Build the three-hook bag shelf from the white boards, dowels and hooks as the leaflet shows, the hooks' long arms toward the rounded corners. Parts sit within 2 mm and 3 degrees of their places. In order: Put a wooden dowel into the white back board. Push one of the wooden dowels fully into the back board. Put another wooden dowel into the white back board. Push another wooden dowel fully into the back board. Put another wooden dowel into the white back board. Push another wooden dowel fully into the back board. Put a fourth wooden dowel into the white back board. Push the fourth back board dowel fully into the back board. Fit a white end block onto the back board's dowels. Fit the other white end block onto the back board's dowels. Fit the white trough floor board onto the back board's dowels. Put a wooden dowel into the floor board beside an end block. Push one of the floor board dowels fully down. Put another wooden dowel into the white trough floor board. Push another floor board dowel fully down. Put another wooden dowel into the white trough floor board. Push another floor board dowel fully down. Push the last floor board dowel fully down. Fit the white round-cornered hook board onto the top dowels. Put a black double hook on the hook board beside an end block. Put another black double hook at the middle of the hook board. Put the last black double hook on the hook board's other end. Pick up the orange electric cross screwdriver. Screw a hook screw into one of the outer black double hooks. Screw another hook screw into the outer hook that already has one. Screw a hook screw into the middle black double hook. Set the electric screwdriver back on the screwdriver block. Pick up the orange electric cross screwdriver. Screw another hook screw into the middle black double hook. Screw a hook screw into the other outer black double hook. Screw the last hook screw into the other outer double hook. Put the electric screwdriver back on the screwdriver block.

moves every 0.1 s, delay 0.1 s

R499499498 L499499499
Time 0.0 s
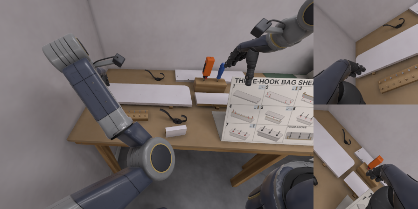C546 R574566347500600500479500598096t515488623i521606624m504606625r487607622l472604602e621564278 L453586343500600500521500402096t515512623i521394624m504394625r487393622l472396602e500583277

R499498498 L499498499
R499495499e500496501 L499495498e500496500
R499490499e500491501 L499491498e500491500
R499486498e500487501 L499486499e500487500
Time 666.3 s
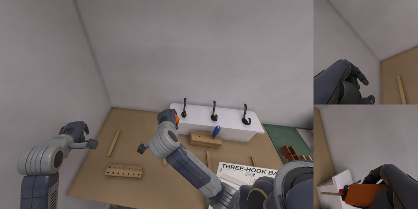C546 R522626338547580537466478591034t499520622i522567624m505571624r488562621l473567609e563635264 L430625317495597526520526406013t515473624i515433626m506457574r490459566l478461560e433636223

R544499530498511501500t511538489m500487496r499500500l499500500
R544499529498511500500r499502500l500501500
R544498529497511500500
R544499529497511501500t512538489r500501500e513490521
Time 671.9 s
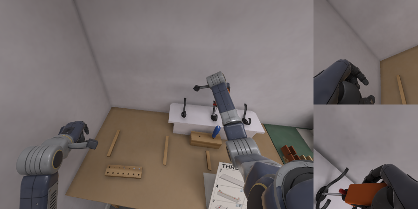C546 R597636388545588488529498596035t501520623i522568625m505572625r487564621l473566609e578613295 L430625317495597525520526406013t515473624i515433626m506457574r490459566l478461560e432636223

R497504498m500486495r500498499l500501500
R499502498
hold
hold
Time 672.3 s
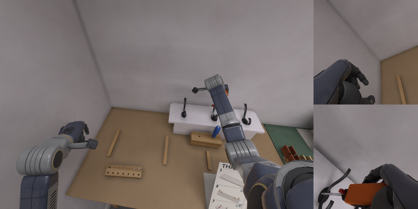C546 R596638388546588489529497596035t501520623i522568624m505572625r487562620l473566609e577615294 L430625317495597525520526406013t515473624i515433626m506457574r490459566l478461560e432636223

hold
R500498499
R500499499
R501500499
R501500498
R500500498
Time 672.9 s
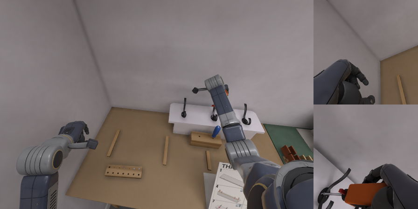C546 R596639389546588489529497596035t501520623i522568624m505572625r487562620l473567609e577615294 L430625317495597525520526406013t515473624i515433626m506457574r490459566l478461560e432636223

R499500498
hold
Rt512538488
hold
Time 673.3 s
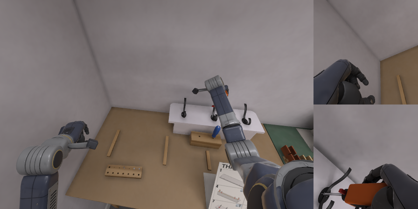C546 R597639389546588489529497596035t501520623i522568624m505572625r487562620l473567609e577615294 L430625317495597525520526406013t515473624i515433626m506457574r490459566l478461560e432636223

hold
R499502499
R500506499
R500506498
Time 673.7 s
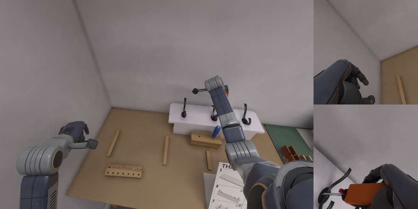C546 R597640389546588490529496596035t501520623i522568624m505571625r487562620l473567609e577615294 L430625317495597526520526406013t515473624i515433626m506457574r490459566l478461560e432636223

hold
hold
hold
R500505498t515538489l501499500
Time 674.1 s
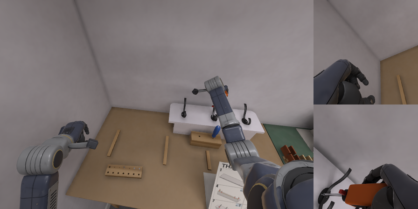C546 R597640389547588490528496596034t500520622i522567624m505571625r487562620l473567609e577615294 L430625317495597526520526406013t515473624i515433626m506457574r490459566l478461560e432636223

hold
hold
R500512497e502501497
R500518498
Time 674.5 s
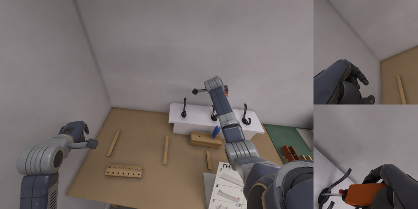C546 R597640390547588490528496596034t500520623i522567624m505571625r487562620l473566609e577615295 L430625317495597526520526406013t515473624i515433626m506457574r490459566l478461560e432636223

R500519497
R501520497t519540487i499484495m499489497l500499500
R502520497
R502520497
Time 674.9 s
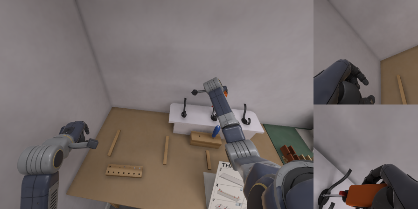C545 R597641391548587491528494596034t498520622i522567624m504571624r487562620l473567609e578615296 L430625318495596526520526406013t515473624i515433626m506457574r490459566l478461560e433636225

R502520497
R502520497
hold
R502520496
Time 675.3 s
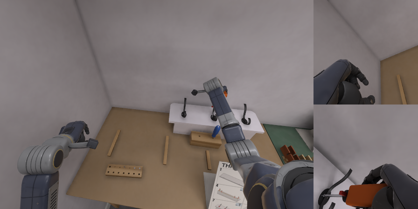C546 R597641391548587491528495596034t498520622i522567624m504571624r487562620l472567609e578615296 L430625318495596526520526406013t515473624i515433626m506457574r490459566l478461560e433636224

hold
R502520497
hold
R502520496
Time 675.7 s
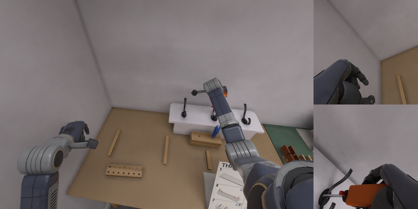C546 R597641391548587491527495596034t498520622i522567624m504571624r487562620l472567609e578615296 L430625318495596526520526406013t515473624i515433626m506457574r490459566l478461560e433636224

hold
hold
R503520497
hold
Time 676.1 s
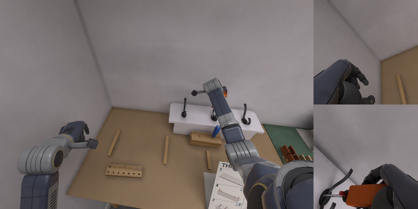C546 R597642391548587491527495596034t498520622i522567624m504572624r487562620l472567609e578615295 L430625318495596526520526406013t515473624i515433626m506457574r490459566l478461560e433636224

R502519496
R502519496
R502519496
hold
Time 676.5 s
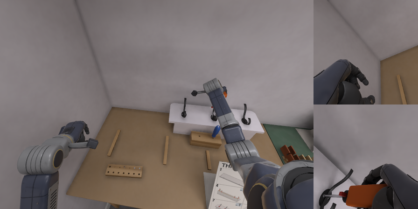C546 R597642391548587492527495596034t497520622i522566624m504572624r487562620l472567609e578615295 L430625318495596526520526406013t515473624i515433626m506457574r490459566l478461560e433636224

R502520495
hold
hold
R502520496
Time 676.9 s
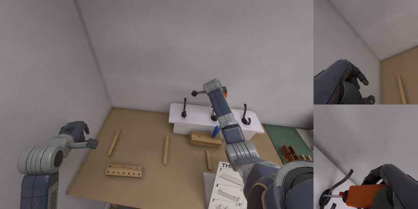C546 R597642391548587492526494596034t497520622i522566624m504572624r487562620l472568609e578616295 L430625318495596526520526406013t515473624i515433626m506457574r490459566l478461560e433636224

hold
hold
hold
hold
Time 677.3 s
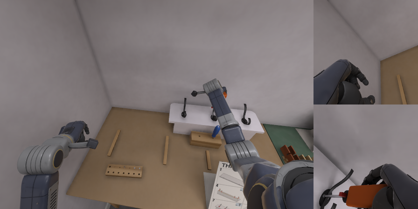C546 R597643391548587492526494596034t497520622i522566624m504572624r487562620l472568609e578616295 L430625318495596526520526406013t515473624i515433626m506457574r490459566l478461560e433636224

hold
hold
hold
hold
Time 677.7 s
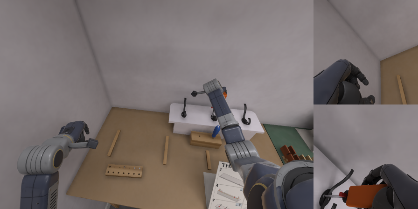C546 R597643391548587492526494596033t497520622i522566624m504572624r487562620l472568609e578616295 L430625318495596526520526406013t515473624i515433626m506457574r490459566l478461560e433636224

hold
hold
R502519495
hold
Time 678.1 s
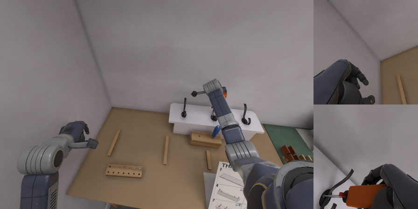C546 R597643391548587492526494596033t497520622i522566624m504572624r487562620l473568609e578616295 L430625318495596526520526406013t515473624i515433626m506457574r490459566l478461560e433636224

hold
hold
hold
R502512495
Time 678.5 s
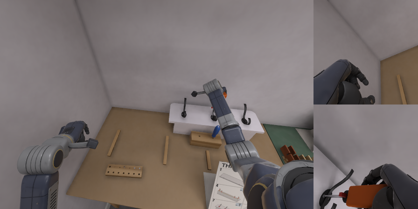C546 R597643391548587492526494596033t497521621i522566624m504572624r487562620l473568609e578616295 L430625318495596526520526406013t515473624i515433626m506457574r490459566l478461560e433636224

R502504495
R502497496
R501490497
R501484497t516539488i498482495m501487497
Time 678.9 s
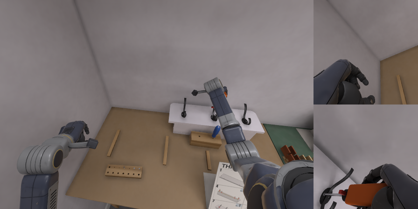C546 R596641389546588490528497596035t502521623i522568624m504572625r487562620l473566609e577615293 L430625317495597525520526406013t515473624i515433626m506457574r490459566l478461560e432636223

R500482498t512538487i498480494
R499487498t508537487i498478493
Rt506536487i498477492m500486495
hold
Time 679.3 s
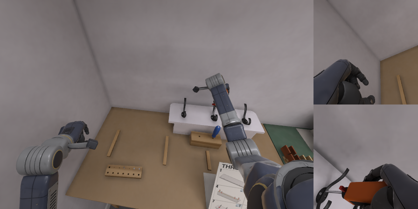C546 R597636389546588489529497596036t505522623i522571625m504573626r487562620l473566609e578614295 L430625317495597526520526406013t515473624i515433626m506457574r490459566l478461560e432636223

Rt506536488
hold
hold
hold
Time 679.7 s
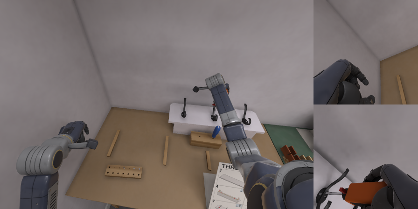C546 R597637389546588489529497596035t502522623i521570625m504573626r487562620l473566609e578614295 L430625317495597525520526406013t515473624i515433626m506457574r490459566l478461560e432636222

R499499497t507536488i499478493m501485495
hold
hold
Rt507536488i499480493l501499500
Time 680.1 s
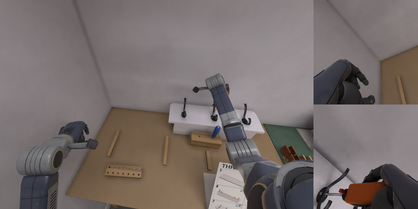C546 R597637389546588489529497596035t501522622i522569625m505573626r487562620l473566609e578614295 L430625317495597526520526406013t515473624i515433626m506457574r490459566l478461560e432636223

hold
R497496497500498500500
R494491492500495500500
R490490487500490500500t506536488i498481494l501499500
